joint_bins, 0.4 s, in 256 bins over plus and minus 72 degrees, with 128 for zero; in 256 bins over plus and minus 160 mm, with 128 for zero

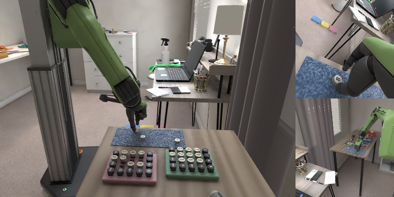R joints -60 106 87 42 44, 343 -426 38, 5 5 -100, 32 95 7, 16, tips 15 25 124, 15 69 126, 6 43 74, -10 40 66. Torso joints 662. Base. Camera 336 -1141 434, 7 93 -37, 100 -7 1

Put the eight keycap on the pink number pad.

128 125 135 112 123 35 129 131 128 128 125 128 128 128 128 128 128 128 128 128 128 128
